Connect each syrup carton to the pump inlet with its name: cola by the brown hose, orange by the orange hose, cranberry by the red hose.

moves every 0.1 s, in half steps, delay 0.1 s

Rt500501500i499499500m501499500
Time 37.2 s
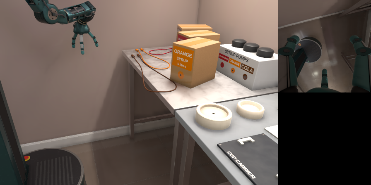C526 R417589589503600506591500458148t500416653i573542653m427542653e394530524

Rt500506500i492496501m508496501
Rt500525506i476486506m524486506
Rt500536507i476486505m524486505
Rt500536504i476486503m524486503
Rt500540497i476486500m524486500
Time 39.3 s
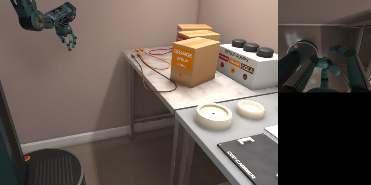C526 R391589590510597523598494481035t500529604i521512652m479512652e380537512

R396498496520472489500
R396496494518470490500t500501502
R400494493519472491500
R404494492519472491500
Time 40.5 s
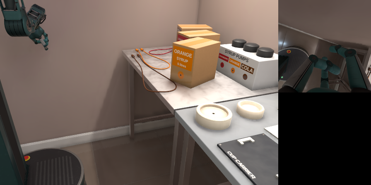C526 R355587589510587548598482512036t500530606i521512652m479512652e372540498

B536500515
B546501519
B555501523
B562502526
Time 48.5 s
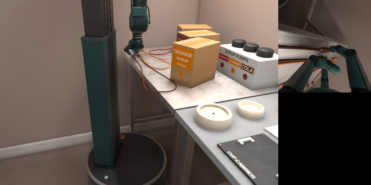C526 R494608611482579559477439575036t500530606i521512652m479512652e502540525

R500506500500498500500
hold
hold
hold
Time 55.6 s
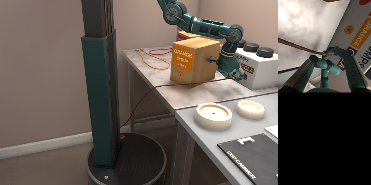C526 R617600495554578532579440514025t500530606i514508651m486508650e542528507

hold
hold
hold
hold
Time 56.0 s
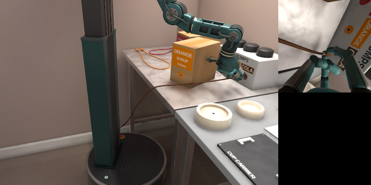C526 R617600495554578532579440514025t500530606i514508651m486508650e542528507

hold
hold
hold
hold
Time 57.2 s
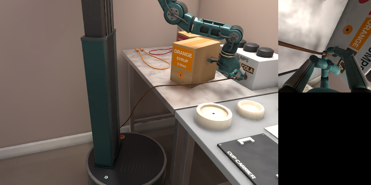C526 R619600497556577532578438513025t500530606i514508651m486508650e543527508

R524500507
R515500505
R511498504
hold
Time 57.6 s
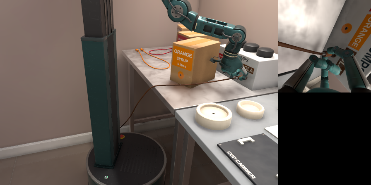C526 R622601498555577532578439513024t500530606i514508650m487508650e547525507

hold
hold
hold
hold
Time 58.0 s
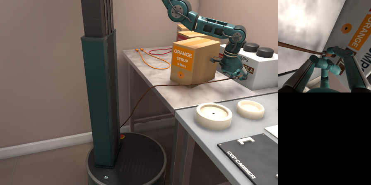C526 R622601498555577532578439513024t500530606i514508650m487508650e547525507

hold
hold
hold
hold
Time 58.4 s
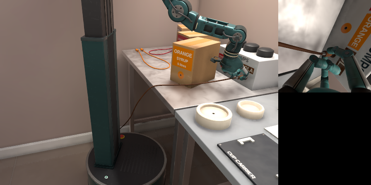C526 R623601499555577532578439513024t500530606i514508650m487508650e547524507

hold
hold
hold
hold
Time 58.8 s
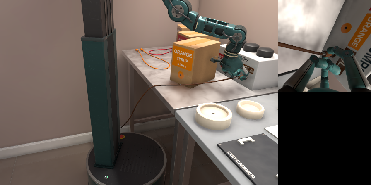C526 R623600498555577532578439513024t500530606i514508650m487508650e547524507

hold
R517498504
R529500508
R533498509
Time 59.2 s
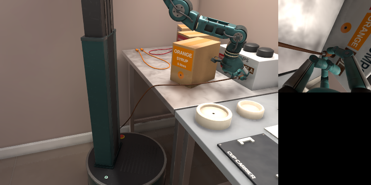C526 R624601499555577532578439513024t500530606i514508650m487508650e548524507

R535496510
R535496510
R527500508
R509498502
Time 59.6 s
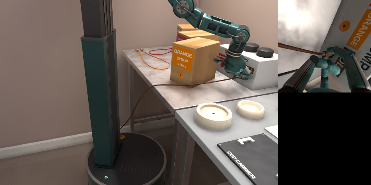C526 R627601500555577532578439513024t500530606i514508650m487508650e552520506

R495496497
R495498497
hold
hold
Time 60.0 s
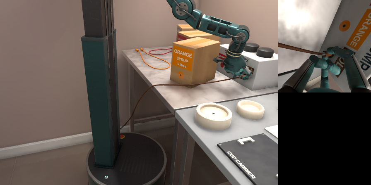C526 R626601499555577532578438513025t500530606i514508650m486508650e551522507

hold
hold
hold
hold
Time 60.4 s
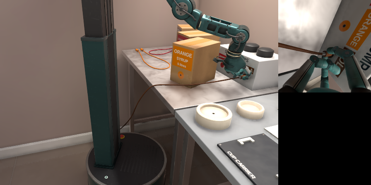C526 R626601499555577532578438513025t500530606i514508650m486508650e551522507

hold
hold
Ri502501499m499501498
Ri510506499m490506498
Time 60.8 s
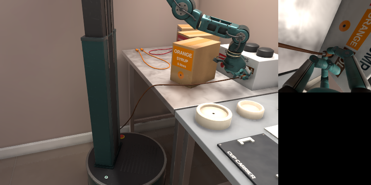C526 R626601499555577532578438513025t500530606i514508650m486508650e551522506

Ri510506498
R498498500i511506498m489506498
Ri502501501m497502502
Ri498499503m501499503
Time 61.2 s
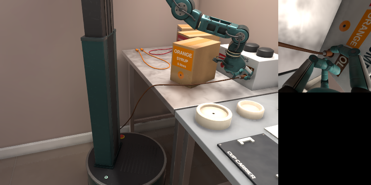C526 R626600499555577532578438513041t500530606i525514648m476514648e550522506

Ri496497504m504497504
hold
hold
R500500500
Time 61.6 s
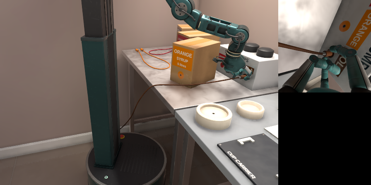C526 R626600499555577532578438513036t500530606i521512653m479512652e550522507

hold
hold
R491468488500498500500
R479436472498496500500
R462422453497492503500
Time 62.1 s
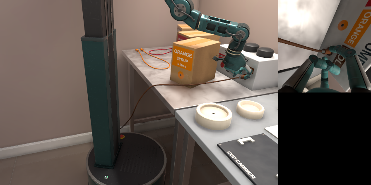C526 R625596498555577532577438514035t500530606i521512653m479512652e549523507

R447428441497490503500
R427452435494488501500
R411480437490490502500
R402498441488490503500
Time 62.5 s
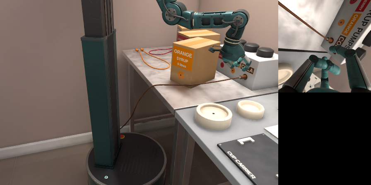C526 R613584486552579533577440522035t500530606i521512653m479512652e541527504

R398502442488490503500
R396502444491490504500
R396500444491490504500
R397500446488490503500
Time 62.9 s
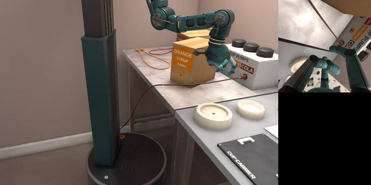C526 R592584474548582530576444532035t500530606i521512653m479512652e529533504

R399500448488492503500
R402498451488492503500
R411498455488492503500
R442500473
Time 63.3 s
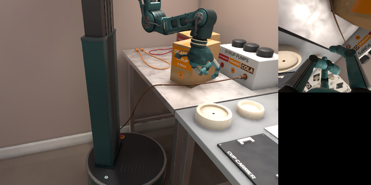C526 R571584463545585527575447541035t500530606i521512653m479512652e519536506

hold
hold
R502500501
hold
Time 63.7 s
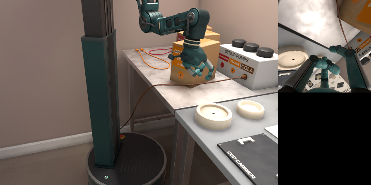C526 R566584460545586525574449543035t500530606i521512653m479512652e516536506

B495500500
R500500500 B486500499
B474500498
R494498501500500500500 B464500497
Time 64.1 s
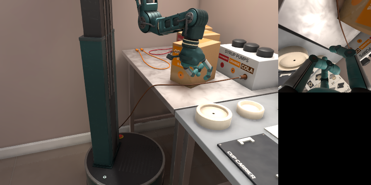C526 R563584461544586525575449543035t500530606i521512653m479512652e514536507

B455500496
B446500495
B440500495
B435500494
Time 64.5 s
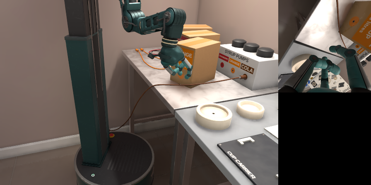C526 R542584463544586525575449542035t500530606i521512653m479512652e496536509

B431501494
B429501494
B429500495
B430500496
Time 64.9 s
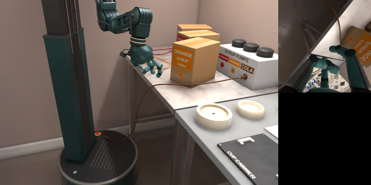C526 R513584467545586524576449541035t500530606i521512653m479512652e468536514

B434500494
B438501494
B445500495
B453500497
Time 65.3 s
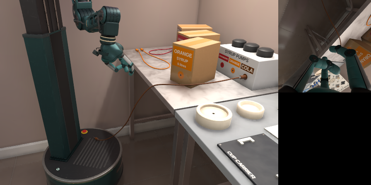C526 R485584471545586523576449539035t500530606i521512653m479512652e441536519

B462500498
B472500497
B483500498
hold
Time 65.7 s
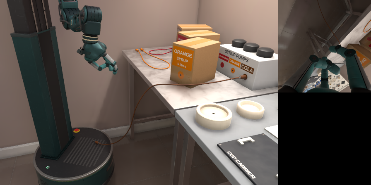C526 R470583474546586523577449539035t500530606i521512653m479512652e424536522

hold
B500500500
hold
hold
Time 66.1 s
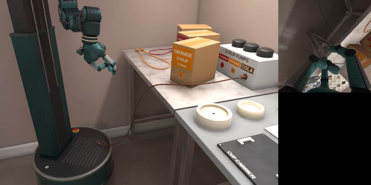C526 R470584474545586523577449539035t500530606i521512653m479512652e422536523

hold
hold
hold
hold
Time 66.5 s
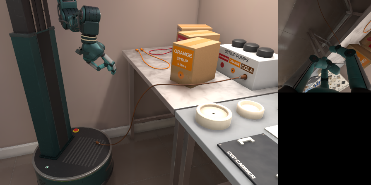C526 R469584474545586523577449539035t500530606i521512653m479512652e422536523

hold
hold
hold
hold
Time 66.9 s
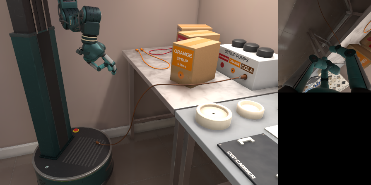C526 R470584474545586523577449539035t500530606i521512653m479512652e422536523

hold
hold
hold
hold
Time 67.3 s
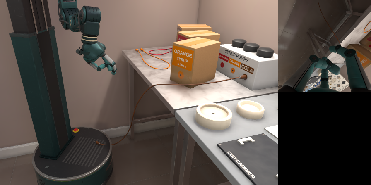C526 R470584474545586523577449539035t500530606i521512653m479512652e422536523

R507508504508514498500
R516516506516526496500
R522520507518532496500
R526518506518534496500
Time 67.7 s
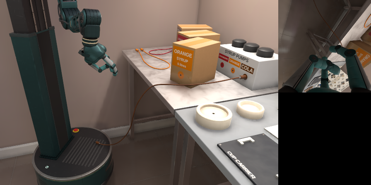C526 R472586475549584523580446526035t500530606i521512653m479512652e423536522

R527518508518534496500
R525516509517532494500
R524516507519532493500
R524514507519534495500
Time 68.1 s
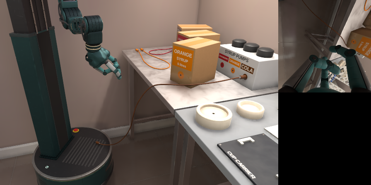C526 R477589477558579521581441499035t500530606i521512653m479512652e423536521

R522514507520532497500
R522512507520532497500
R522510505520532497500
R520510506520532497500
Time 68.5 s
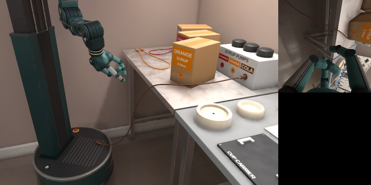C526 R482592478564575517576442472035t500530606i521512653m479512652e424535519

R518508506520530497500
R515506505520530499500
R513504503522530499500
R514504505523530501500
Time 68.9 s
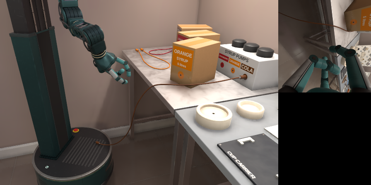C526 R486594479568572513567447448035t500530606i521512653m479512652e425535518

R513502503523530501500
R511500504523530501500
R509500502525530500500
R509500504525528502500
